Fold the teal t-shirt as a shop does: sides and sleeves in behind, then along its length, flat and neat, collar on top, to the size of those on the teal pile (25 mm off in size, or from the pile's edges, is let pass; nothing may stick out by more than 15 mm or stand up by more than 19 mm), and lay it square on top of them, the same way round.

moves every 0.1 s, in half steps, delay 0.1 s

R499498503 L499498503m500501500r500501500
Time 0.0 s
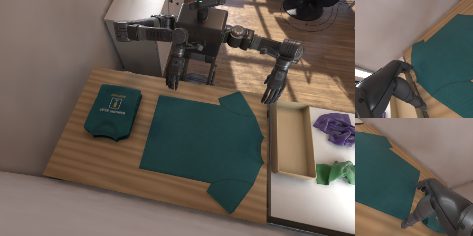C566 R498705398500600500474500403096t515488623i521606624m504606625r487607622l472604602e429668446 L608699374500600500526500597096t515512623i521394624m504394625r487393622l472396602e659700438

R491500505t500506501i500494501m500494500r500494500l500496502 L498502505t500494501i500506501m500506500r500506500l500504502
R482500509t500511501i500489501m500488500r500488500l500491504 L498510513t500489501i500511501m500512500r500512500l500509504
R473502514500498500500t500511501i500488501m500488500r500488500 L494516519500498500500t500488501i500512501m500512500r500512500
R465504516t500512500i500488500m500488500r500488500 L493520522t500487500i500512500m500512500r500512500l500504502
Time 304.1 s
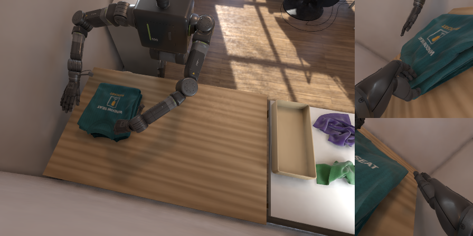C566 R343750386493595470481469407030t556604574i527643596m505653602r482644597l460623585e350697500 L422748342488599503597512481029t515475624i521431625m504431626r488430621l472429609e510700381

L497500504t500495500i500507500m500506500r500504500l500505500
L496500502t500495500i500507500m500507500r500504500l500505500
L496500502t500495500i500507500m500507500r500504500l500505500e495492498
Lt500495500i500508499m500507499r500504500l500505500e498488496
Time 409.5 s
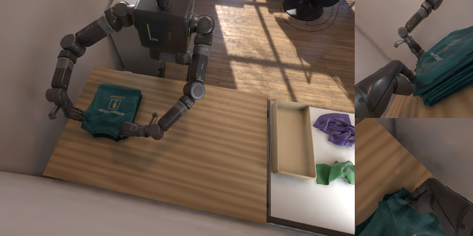C566 R357746355558581489419559503000t515540625i523553627m502549626r488547621l472549609e355687440 L421746339439579505577561483000t516464626i521449626m509449627r487453622l472451609e520712384

R505494502t502516493i498491496m502500498r500504500l499508501 L499494503t501480491i499507496m496501497r500492500l499493501
R505494502t500496499i499508500m501511500r499514501l500516500 L497494504t500500498i500491500m498490499r500484500l500484501
R505494502t500488500i499512500m500517501r500519501l500514500 L497494504t500509500i500491499m501490499r499481502l500483500
R506494503t500486500i498515499m502514499r500513500 L498494501t500511500i500486499m501487499r500489500
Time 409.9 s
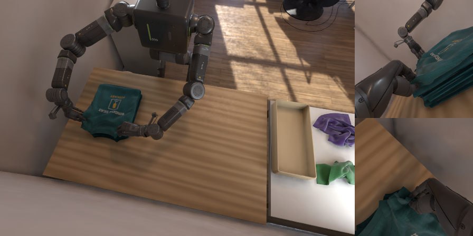C566 R358745355558581489419559503002t515540623i522557626m503556625r487556622l471560610e355687440 L420745339439579505577561483004t515462624i521444626m504443625r487442622l472440610e520712384

R505494502i499508499r500506499l501506500 L498494501i500490500m500492500l501495499
R507494501t500496500i500501499m501501499 Lt500503500i500495500m500496500
R507494501t500500501 L501496502
Rt500502501i500499500m499501501r500499500l500499500 L501496502i500501500m500501500
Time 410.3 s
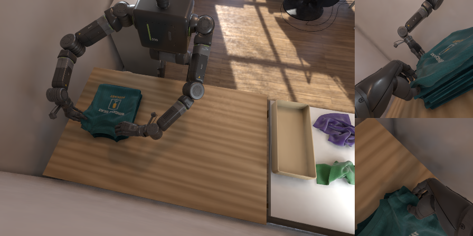C566 R359745355558581489419559503024t515527624i521567625m504567625r487565621l473568610e355686440 L419745339439579505577561483024t515472624i521434625m504434625r487435622l473432609e519712384

Rt500507499i500498499m500501500r500496500l500496500
Rt500510498i500496499m500499500
Rt500507498l500497500
Rt500501500i500499500m500499500
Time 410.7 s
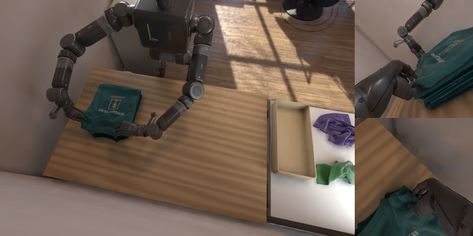C566 R359745355558581489419559503015t515535623i521563625m504566625r487562621l472564610e355686440 L419745339439579505577561483023t515472625i521434625m504434625r487435622l473432609e519711384

Rt500492501i500503501r500504500l500504500
L504496503
R499496503 L507496501
R493496504 L512498501
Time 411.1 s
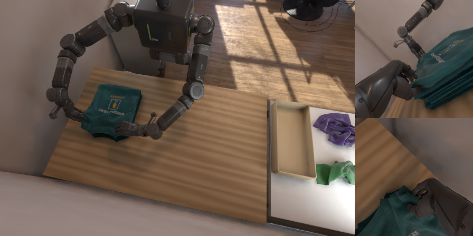C566 R359745355558581489419559503021t515529624i521565625m504566625r487565621l472567610e355686440 L419745339439579505577561483023t515472625i521434625m504435625r487435622l473432609e519711384

R488496504 L515498499
R488496504 L517498498
R488496504 L518496500
R487496505 L518496500
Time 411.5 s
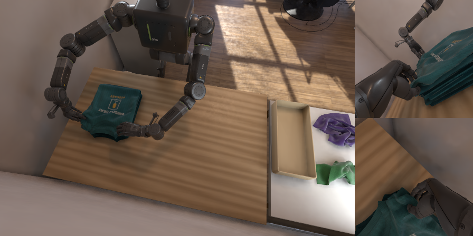C566 R356744356558581489419559503023t515528624i521565625m504566625r487566621l472568610e355686440 L422745338439579505577561483023t515472624i521434625m504435625r487435622l473432609e521712384

R485496506 L520496499
R485496506 L521496498
R485494506500496504500 L524494499500498496500
R484488508501494511500 L525490500501494488500
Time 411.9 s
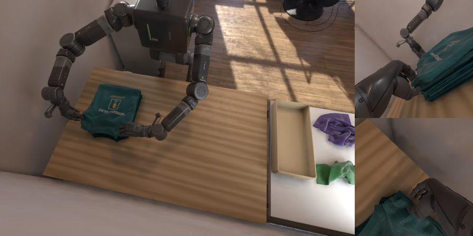C566 R353744357558581489419558503023t515528624i521565625m504566625r487566621l472568610e355686440 L426744337439579504578561483023t515472624i521434625m504435625r487435622l473432609e525713384

R485484510503494514500 L524484503501494486500
R487480509504494516500 L522480504501494484500
R493478508502492517500 L518480504501492484500
R499480507501488520500 L513480507501488481500e532466483
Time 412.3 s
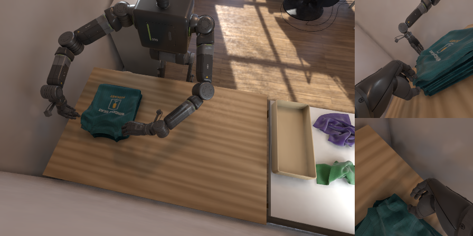C566 R348741359548588494412548499023t515528624i521565625m504566625r487566621l472568610e354683441 L431741338449586502586550488023t515472624i521434625m504435625r487435622l473432609e534709381

R503480510501486520500 L508480511501486481500e528460481
R505480509500486518500 L505480513503484480500
R506480511500486518500 L506480515503484480500
R507482510502486517500 L506480515503486480500
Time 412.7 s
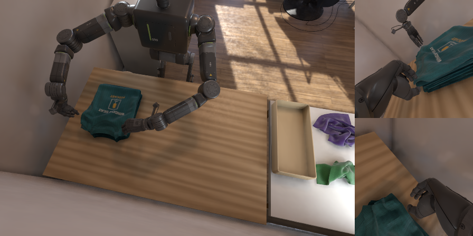C566 R348738360537593499407537491023t515528624i521565625m504566625r487566621l472568610e353682443 L432738339461592499592539497023t515472624i521434625m504435625r487435622l473432609e538702378

R506482511502488517500 L506480515504486482500
R506482511501488515500 L504482516505486484500
R508482511500488513500 L504484516503488485500
R508484511500490513500 L504484516501490486500
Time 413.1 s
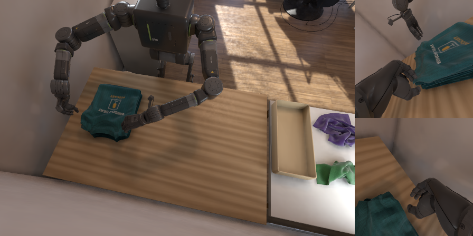C566 R349735362526597503405526483023t515528624i521565625m504566625r487566621l472568610e351680445 L434735342474597498596526508023t515472624i521434625m504435625r487435622l473432609e540693375

R506486511499492512500 L503486514502490487500
R505488509500492509500 L504488512502492490500
R505492504 L502492508502496495500
hold
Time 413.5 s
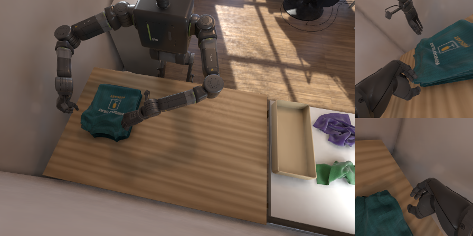C566 R349733364518598504405518477023t515528624i521565625m504566625r487566621l472568610e350679447 L434733345483598497597518514023t515472624i521434625m504435625r487435622l473432609e540686374

hold
R503496501
R503496501501498502500 L504498503
R501496502499494503500 L506498503500502500500
R503498501497488504500 L506500503499506498500
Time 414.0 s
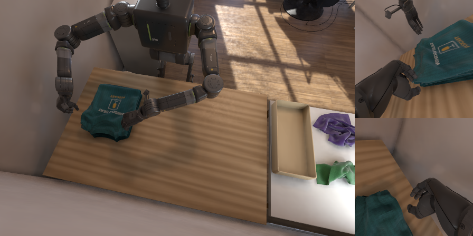C566 R349732364517598505405518476023t515528624i521565625m504566625r487566621l472568610e350679446 L434733345483598498597517515023t515472624i521434625m504435625r487435622l473432609e540686373

R501498502497482504500 L508502502499508498500
R500500500499478503500 L509502504499508498500
R500500500499476503500 L509504504501508497500
R504500498497474504500 L510506506501510497500
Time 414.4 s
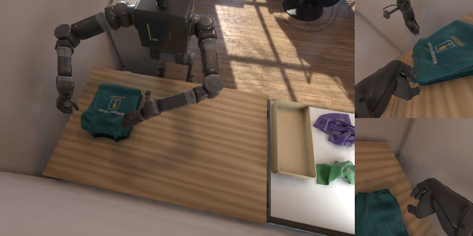C566 R349733364515599506408516464023t515528624i521565625m504566625r487566621l472568610e350679449 L435733345484599498598516510023t515472624i521434625m504435625r487435622l473432609e540686374

R504502498496472505500 L510508506501510497500
R502504499496470505500 L510508506499510498500
R502504499496468505500 L508510507501512497500
R502506499498468505500 L508512507500512496500e493502499
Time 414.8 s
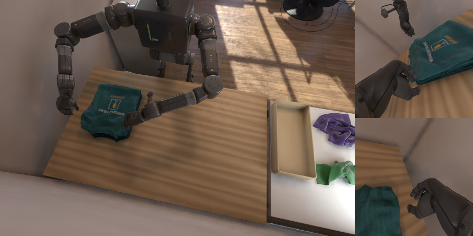C566 R349734363510599506417512446023t515528624i521565625m504566625r487566621l472568610e348679452 L437736346486599500599514503023t515472624i521434625m504435625r487435622l473432609e540688374

R503508501498468505500e495496516 L507514505500512496500e491502500
R503510501496468505500e493494517 L507514505501512497500e491506500
R502510499493468504500 L506516506499512498500
R503516501495470503500 L505518509499512498500
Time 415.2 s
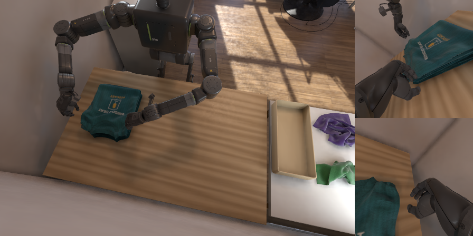C566 R349736363505600506432508427023t515528624i521565625m504566625r487566621l472568610e347678456 L438739347489599501599511494023t515472624i521434625m504435625r487435622l473432609e538689374

R505518502495472503500 L504516507499510498500
R505524502496474505500 L504516507499508498500
R506526499495476503500 L504518507499508498500
R504526500496478502500 L505518504501508497500
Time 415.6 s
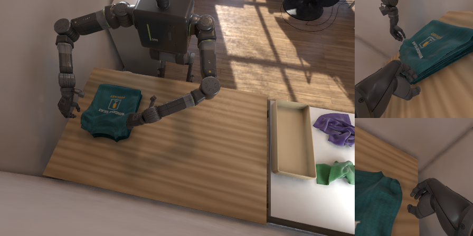C566 R349741363502600503449503414023t515528624i521565625m504566625r487566621l472568610e346680460 L439743349490600501599510486023t515472624i521434625m504435625r487435622l473432609e537691374

R504522500496480502500 L505516504502508499500
R504518503496484502500 L502510504500506500500
R504508503 L502506504
R503500501
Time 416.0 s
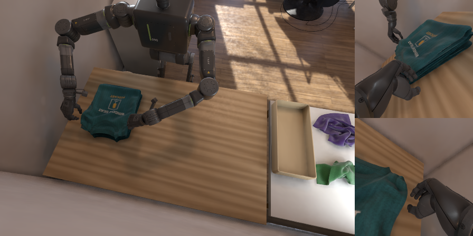C566 R349746362500600501463501407023t515528624i521565625m504566625r487566621l472568610e346681461 L439747349492600502598509481023t515472624i521434625m504435625r487435622l473432609e535694375

hold
hold
R501486502500498500500 L503484505500494500500
R500476504 L502468508500490500500
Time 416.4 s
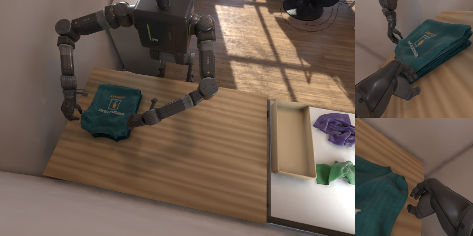C566 R349747362500600501464501407023t515528624i521565625m504566625r487566621l472568610e346681461 L439747350492600502598508481023t515472624i521434625m504435625r487435622l473432609e535694375

R500468504500498500500 L503460510499486498500
R502466504502498499500 L504456512499484498500
R503466505502498499500 L505458513499482498500e517464493
R502466508502496499500 L503460514499482498500e515462494
